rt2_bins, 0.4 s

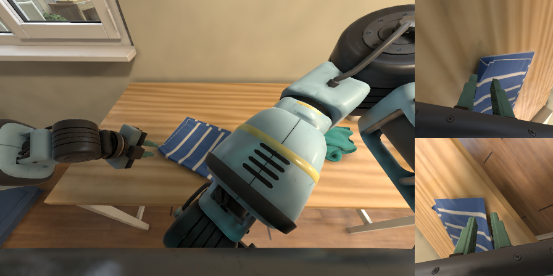R 326 -53 860, 49 -30 -82, -69 45 -57, 24. L 481 189 861, 48 -33 -81, 68 -44 58, 24. Base. Head 0 50. Camera 210 0 1246, 64 0 -77, 0 -100 0

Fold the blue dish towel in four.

0 134 119 131 132 132 133 193 131 129 130 130 133 130 193 128 128 128 128 128
